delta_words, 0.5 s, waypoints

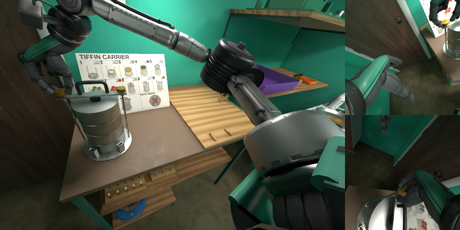R -286 190 304, 0 100 -1, -100 0 -3, 22, tips 15 28 124, 24 66 125, 6 66 126, -10 40 66, -21 39 59. L -412 159 76, 0 100 0, 57 0 -82, 96, tips 15 12 123, 21 -106 124, 4 -106 125, -13 -107 122, -28 -104 102. Base. Head -35 29. Camera 440, 7 62 78, 99 -12 0

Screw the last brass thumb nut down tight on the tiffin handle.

R left 1 down 1 near 1 cw 39 tipright 1 close 19t502516495i498491498m499490496r500500497l500500498 L right 0 B500500500 E501500
